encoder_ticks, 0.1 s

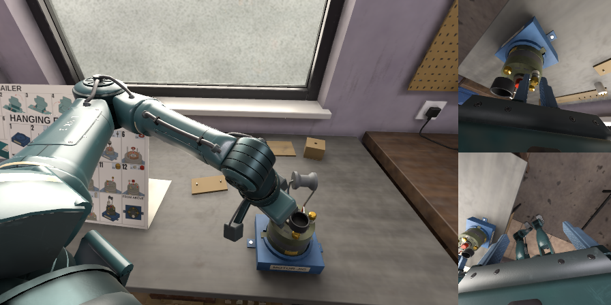R joints 108 65 -84 122 -71 105 -98, 351 -261 283, 1 0 -100, -37 -93 0, 110. L joints 91 48 -97 137 61 -78 74, 384 118 147, 41 -13 -90, 32 95 1, 21. Torso joints 434. Base. Camera 101 48 525, 66 44 -61, 55 -83 0
3281,2789,1096,3440,1241,3240,934,110,3085,2589,946,3603,2744,1164,2893,21,434,0,0,2048

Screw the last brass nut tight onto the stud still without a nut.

3284,2786,1098,3440,1244,3243,938,110,3075,2563,958,3603,2731,1111,2999,0,433,0,0,2048
